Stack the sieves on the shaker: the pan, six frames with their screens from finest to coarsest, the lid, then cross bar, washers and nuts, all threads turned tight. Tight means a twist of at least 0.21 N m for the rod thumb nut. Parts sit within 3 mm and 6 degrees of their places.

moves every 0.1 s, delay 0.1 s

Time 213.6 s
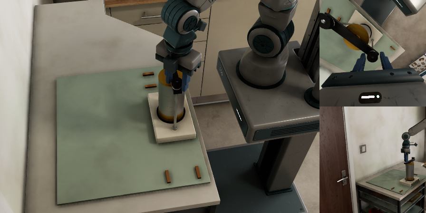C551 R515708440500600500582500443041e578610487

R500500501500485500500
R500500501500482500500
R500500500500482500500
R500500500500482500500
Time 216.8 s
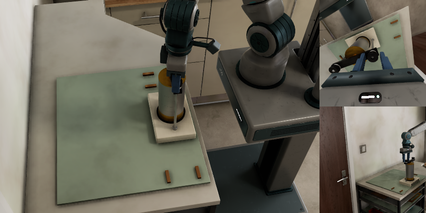C551 R514708440500600500506500400041e541626521

hold
hold
R500500500500500500460
hold
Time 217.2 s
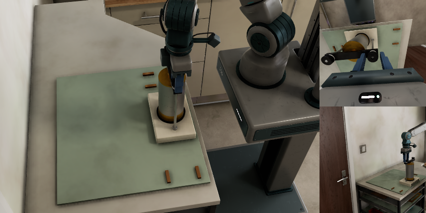C551 R515708440500600500517500401040e539627522

hold
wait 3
R500500500500522500500
R500500500500544500500
R500501500500554500500
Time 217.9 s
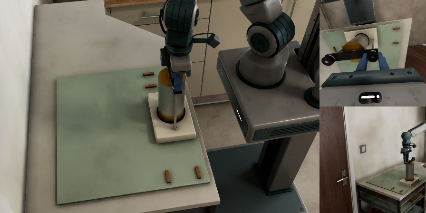C551 R514708440500600500497500400029e545623519

R500501500500554500500
R500501500500554500500e538479469
R500501500500554500500
R500501500500554500500
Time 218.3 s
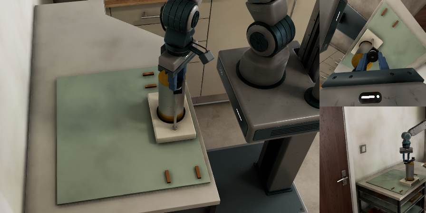C551 R514708440500600500427500432029e560614507

R500501499500554500500
R500501499500554500500
R500501499500554500500
R500501499500554500500
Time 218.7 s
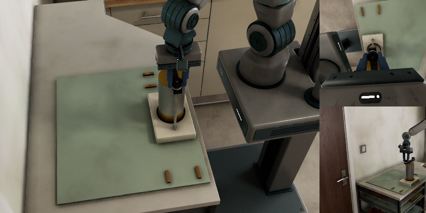C551 R515708441500600500400500494029e570611497

R500501499500554500500
R500501499500554500500
R499501499501554501500
R499501499501554500500
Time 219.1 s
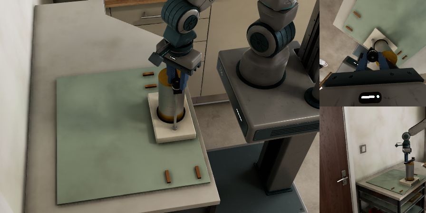C551 R515708440500600500432500573029e577610488

R499501499500554500500
R499501499500554501500
R499501500500554501500
R499501500500554501500
